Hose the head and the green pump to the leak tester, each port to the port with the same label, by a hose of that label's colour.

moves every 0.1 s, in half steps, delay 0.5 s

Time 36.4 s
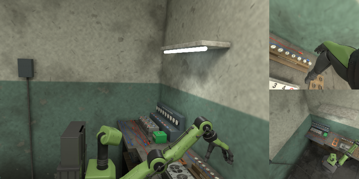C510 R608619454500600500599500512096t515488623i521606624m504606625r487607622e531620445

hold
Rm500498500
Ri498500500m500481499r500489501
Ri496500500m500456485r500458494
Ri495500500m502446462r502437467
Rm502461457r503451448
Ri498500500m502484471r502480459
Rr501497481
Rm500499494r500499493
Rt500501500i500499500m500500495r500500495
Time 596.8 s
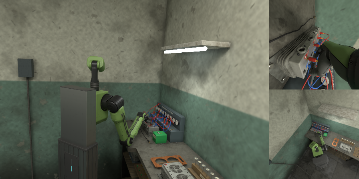C510 R548651662580554524472500596010t517529606i517565608m506544574r490540566e488653570

Rt501500500i500499499
Rt501511495i502489493m500500499r500500499
Rt503522487i505479485m500500497r500500497
Rt504528481i506474479
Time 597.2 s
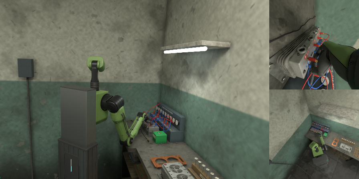C510 R548651662580554524472500596005t517532606i518559608m506544574r490540566e488653570

Ri506475480m500500497r500500497
Rm500500497r500500497
Rm500500497
Rm500500497r500500497
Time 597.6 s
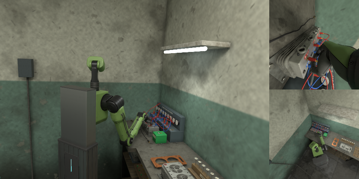C510 R548651662580554524472500596001t518534606i519557607m506544573r490540565e488653570

hold
Ri507474479m500500497r500501497
R500502500
R501504502m500500497
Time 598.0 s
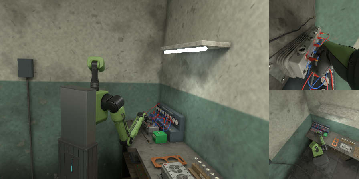C510 R548651662580554524472500596000t518536605i518557608m506544569r490540561e488653570

R503508501501500502500m500501498r500501499
R502512499503502503500
R501518497508502503500
R501524497510504503500m500501499r500501499
R503528497510504503500
R503532497510504504500
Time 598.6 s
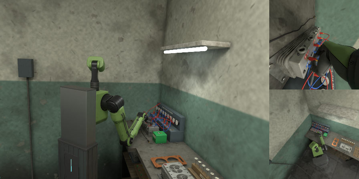C510 R548651662581554524472499596000t518536605i518558608m507544564r490541557e488653570

R505536496508504503500
R506540498506502504500
R505540496506502504500
R502540495509502505500
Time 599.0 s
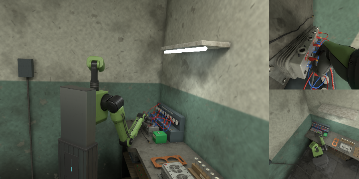C510 R548651662580553526473492596000t516536605i518558608m507545563r490542556e488654567

R502534493508502503500
R502532493
R505534496492500501500
R508534499480498499500
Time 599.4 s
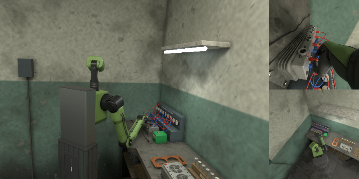C510 R548652662580552530475484596000t513537604i518558607m507546562r490543556e487655564

R509534501480498499500
R506534500490500502500
Rt508523485i506473482
hold
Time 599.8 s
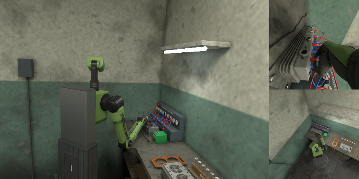C510 R548653662580551532476478595000t512538604i518559607m507546562r490543556e487655563

R505534496496500501500
hold
hold
hold
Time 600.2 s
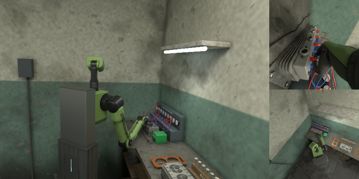C510 R548653662580552529476484596000t513538603i518559606m507546562r490543556e487655565

R504522499485498500500
R503512501477496496500
R501504502474494495500
R501498502477494496500
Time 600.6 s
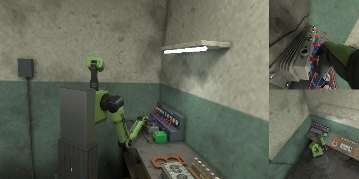C510 R548654662580552530476483595000t512538603i518559607m507546562r490543556e487655564

R501496502
R503494501
R502496499t505525483i506473480
R502496499
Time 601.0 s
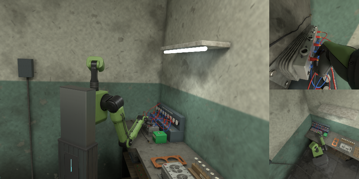C510 R548653662580553527474491596000t514537604i518559607m507546562r490543555e487654567

hold
hold
hold
hold
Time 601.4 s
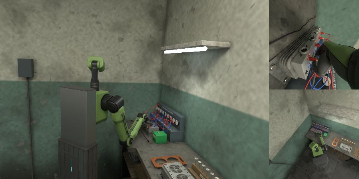C510 R548653662580555524472499596000t516537605i518558607m507546562r490543555e488653569

R502494499
hold
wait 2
R500498500
R500500500
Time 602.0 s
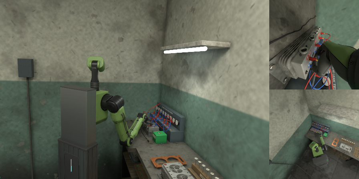C510 R548653662580554524472499596000t516537605i519558607m507546562r490543555e488653569

R499502498
hold
R502502499498500501500
hold
R500500500
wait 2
Rt503513492i503484491
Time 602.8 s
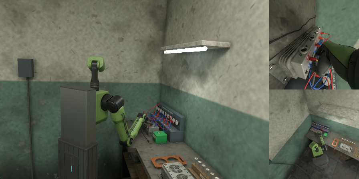C510 R548653662581554524472499596000t516537605i519559607m507546562r490543555e488653569

Rt500500501i500499500
R501500497t500499500i500501500
Rt500498500i500502500
R502502499t500497499i500503499
Rt499492501i499507499m500499503r500499503
Rt500492502i499507500m500498507r500499505
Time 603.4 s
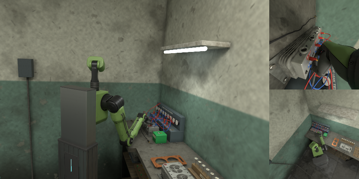C510 R548653663580554524472500596001t517536605i518558608m507546562r490543555e488653569

Rt500495501i499504500m500498507r500499506
Rt501499500m500499507r500499506
Rm500500505r500499505
hold
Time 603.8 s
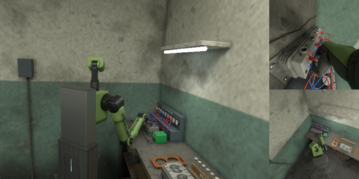C510 R549653662580554524472500596006t517533605i518562607m507545563r490543556e488653569

Rm500501503
R498498501r500500501
R493496498m499501503
R488492496
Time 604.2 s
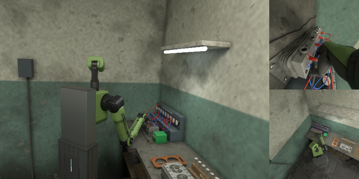C510 R549653662580555524472500596014t517526606i517568607m507543571r490541563e488653569

R483490494501498502500
R483490496m500500499
R488496498
hold
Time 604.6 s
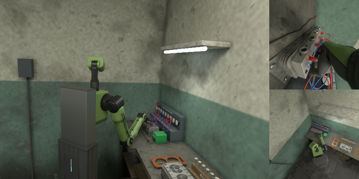C510 R548652662580555524472500596014t517527606i517568607m506544575r490541566e488653569

hold
hold
hold
hold
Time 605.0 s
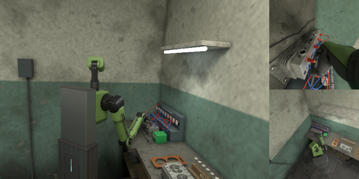C510 R545651661580555525471499596014t517527606i517568607m506544575r490541566e486654569

R500502500
hold
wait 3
R497500499
R493498498503500501500
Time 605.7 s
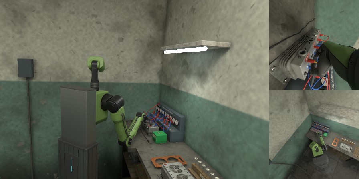C510 R545651661580555525471499596014t517527606i517568607m506544574r490541566e486654569

R486492497503500503500
R476482492507502506500
R468474489506502510500
R464468480503504518500
R466470468499508524500
R468500442492516533500
R469536417488524541500
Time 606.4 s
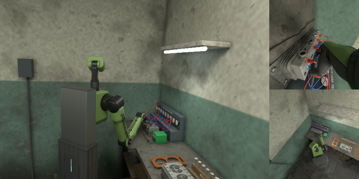C510 R543650661579556526471497596014t517527606i517568607m506544574r490541566e484654568

R478560406485530543500
R483568408483532539500
R485568420481536540500
R482562434483538539500
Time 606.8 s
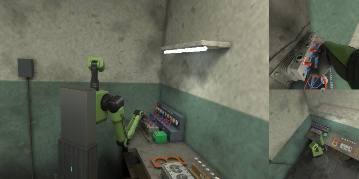C510 R535645655572566523476492597014t517527606i517568607m506544574r490541566e482655568

R486546448487532531500
R490532459491524521500
R495516476
R499506492497504503500
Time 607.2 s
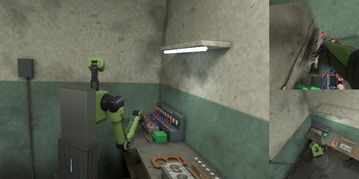C510 R530657636552585502498499600014t517527606i517568607m506544574r490541566e483657557

R500500500
hold
hold
B500500503
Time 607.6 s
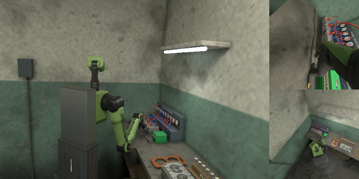C510 R526667625534593486518508598014t517527606i517568607m506544574r490541566e484658552

B500500510
B500500518
B500500526
B500500533
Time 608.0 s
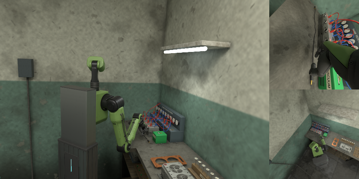C510 R526667625533593485519509598014t517527606i517568607m506544574r490541566e484658552

R498500501 B500500540
B500500546
B500500552
B500500558
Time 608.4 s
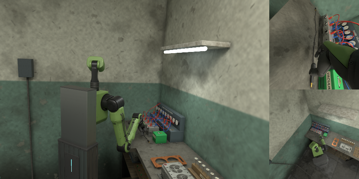C510 R524667628533593486515509598014t517527606i517568607m506544574r490541566e484658555

B500500564
R498500501 B500500569
B499500574
B499500577
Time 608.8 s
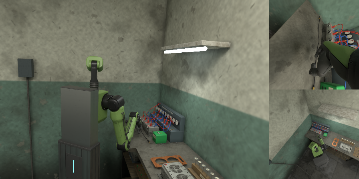C510 R514667640535593490504509600014t517527606i517568607m506544574r490541566e483658563

B500500581
B500500584
R499500503 B500500587
B499500589
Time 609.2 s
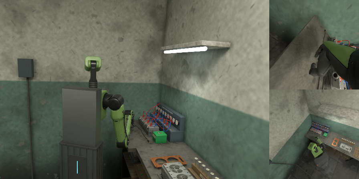C510 R495667655536593497485509598014t517527606i517568607m506544574r490541566e478658575

B500500590
B500500590
B500500590
B499500589
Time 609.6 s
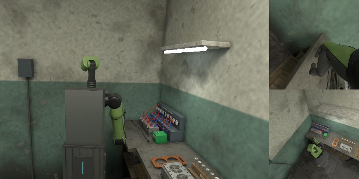C510 R468667669536593505463509592014t517527606i517568607m506544574r490541566e471658587

B499500588
B500500586
B500500584
B500500580
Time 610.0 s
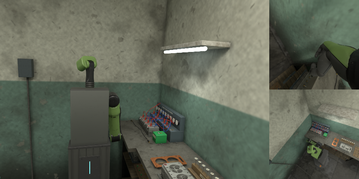C510 R436667677533593514441509580014t517527606i517568607m506544574r490541566e459658599

B500500576
B500500571
B499500566
B499500561
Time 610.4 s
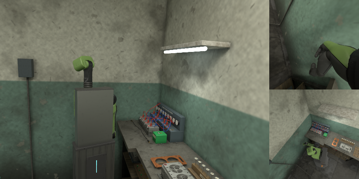C510 R403667677529593522423509563014t517527606i517568607m506544574r490541566e445658606

B500500556
B500500550
R500500500 B500500543
B500500535
